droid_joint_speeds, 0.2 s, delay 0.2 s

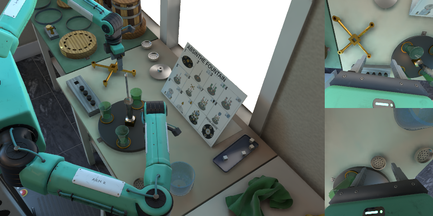R joints 82 46 -90 112 -98 87 -68, 531 -198 70, 0 0 -100, -72 -69 0, 74. L joints 118 44 -120 110 105 -74 59, 545 218 171, 0 0 -100, 0 -100 0, 74. Torso joints 587. Base. Camera 197 -875 1174, 31 57 -76, 89 -46 1

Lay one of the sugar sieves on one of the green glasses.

[0.00, -0.01, 0.00, -0.01, 0.00, 0.00, 0.00, 0.33, 0.00, 0.00, 0.00, 0.00, 0.00, 0.00, 0.00, 0.33, 0.000, 0.000, 0.000, 0.00]
